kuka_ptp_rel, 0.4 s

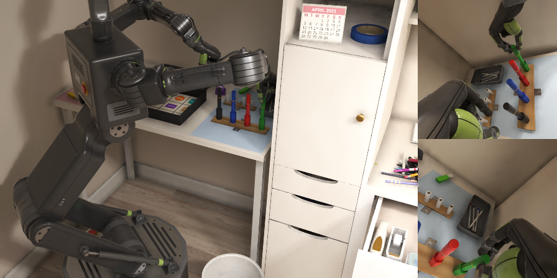R joints 109 38 -121 97 -101 38 -139, 560 -132 141, -1 0 -100, 89 45 0, 10, tips 15 33 125, 24 59 126, 6 58 126, -10 40 66, -21 39 59. L joints 95 37 -89 123 61 -77 70, 438 51 193, 0 -1 -100, -94 34 0, 8, tips 15 -30 125, 15 -64 126, 6 -43 74, -10 -40 66, -22 -40 59. Torso joints 351. Base. Camera -402 -1419 1006, 41 73 -55, 87 -49 0

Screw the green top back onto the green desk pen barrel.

R: PTP_REL {A1 0.66, A2 -4.51, A3 0.06, A4 3.35, A5 -13.85, A6 14.42, A7 35.40}
R: GRIP(0.0)
R: SET_thumb({thumb_x 1.7, thumb_y 16.8, thumb_z -6.4})
R: SET_index({index_x -2.4, index_y -8.4, index_z -3.4})
R: SET_middle({middle_x -0.5, middle_y -6.5, middle_z -3.9})
R: SET_ring({ring_x 0.0, ring_y 0.0, ring_z -2.9})
R: SET_little({little_x 0.2, little_y 0.1, little_z -3.2})
L: GRIP(8.0)
